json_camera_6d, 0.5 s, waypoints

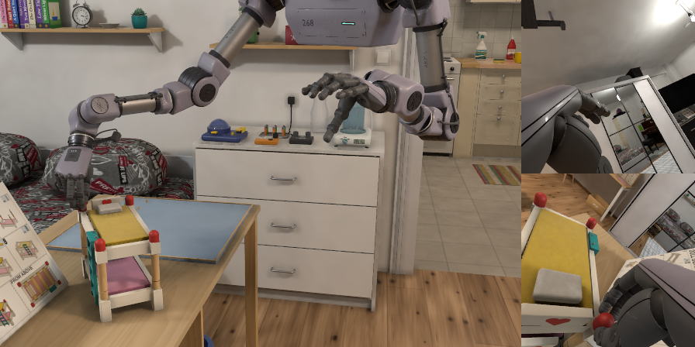R -445 72 1434, -1 95 30, -8 30 -95, 15, tips 15 33 124, 22 63 125, 5 63 125, -12 43 56, -28 40 51. L 113 -112 1088, -71 65 -28, 35 66 66, 96, tips 15 12 123, 26 -105 124, 5 -106 125, -16 -106 122, -40 -102 103. Base. Camera 679, 0 -96 -28
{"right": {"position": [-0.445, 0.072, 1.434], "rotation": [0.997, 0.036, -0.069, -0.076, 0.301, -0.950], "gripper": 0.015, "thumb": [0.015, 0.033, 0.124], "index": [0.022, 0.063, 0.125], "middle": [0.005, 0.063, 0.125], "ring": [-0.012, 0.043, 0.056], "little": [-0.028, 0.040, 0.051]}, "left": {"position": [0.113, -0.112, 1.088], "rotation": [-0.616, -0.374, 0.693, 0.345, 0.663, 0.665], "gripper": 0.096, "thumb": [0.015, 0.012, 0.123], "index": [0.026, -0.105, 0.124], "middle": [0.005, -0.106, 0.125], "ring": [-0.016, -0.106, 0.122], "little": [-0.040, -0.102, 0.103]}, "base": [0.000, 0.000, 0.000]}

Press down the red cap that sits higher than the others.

{"right": {"position": [-0.447, 0.080, 1.438], "rotation": [0.997, 0.026, -0.072, -0.076, 0.288, -0.955], "gripper": 0.000, "thumb": [0.017, 0.049, 0.119], "index": [0.021, 0.055, 0.122], "middle": [0.005, 0.055, 0.122], "ring": [-0.012, 0.043, 0.056], "little": [-0.027, 0.040, 0.051]}, "left": {"position": [0.113, -0.112, 1.088], "rotation": [-0.616, -0.375, 0.693, 0.345, 0.662, 0.665], "gripper": 0.096, "thumb": [0.015, 0.012, 0.123], "index": [0.026, -0.105, 0.124], "middle": [0.005, -0.106, 0.125], "ring": [-0.016, -0.106, 0.122], "little": [-0.040, -0.102, 0.103]}, "base": [0.000, 0.000, 0.000]}
